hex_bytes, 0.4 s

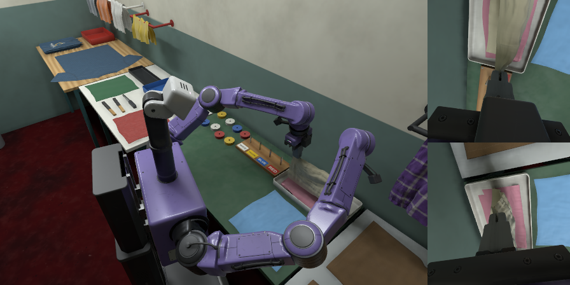R 427 709 624, 14 99 10, -80 17 -58, 2. L 306 710 789, 14 98 10, -79 17 -58, 2. Base. Camera 887, -2 63 78, 100 3 0

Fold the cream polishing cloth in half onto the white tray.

8018FB92174980B801FD67FA8FB922731800800FC9800800800
